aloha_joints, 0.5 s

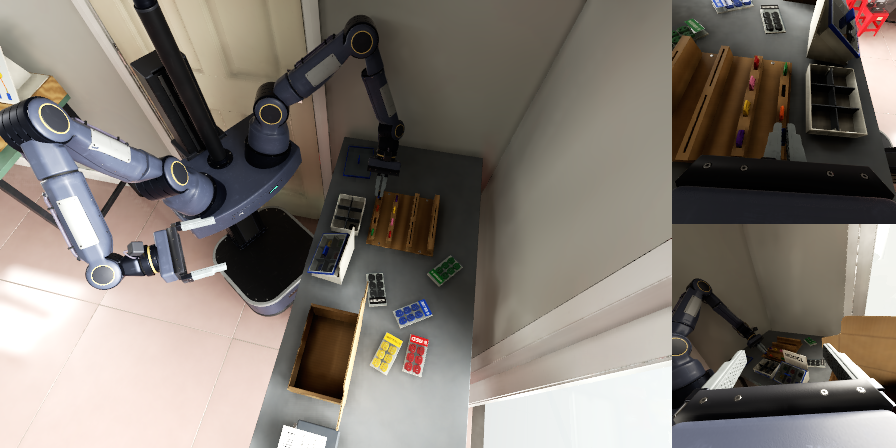R joints 38 4 3 117 62 83 56, 385 -219 394, 39 91 -16, 90 -41 -12, 110. L joints 47 42 3 104 41 39 40, 421 337 56, 34 -57 -75, -85 -53 2, 7. Torso joints 575. Base. Camera 869 -263 1131, -38 32 -87, 70 71 -4
[0.819, 0.729, 0.048, 1.820, 0.718, 0.678, 0.703, 0.06, 0.670, 0.076, 0.044, 2.047, 1.075, 1.452, 0.970, 1.00, 0.575, 0.000, 0.000, 0.000]

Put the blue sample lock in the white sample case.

[0.597, 0.682, 0.025, 1.978, 0.755, 0.665, 1.020, 0.07, 0.670, 0.076, 0.044, 2.047, 1.075, 1.452, 0.970, 1.00, 0.575, 0.000, 0.000, 0.000]
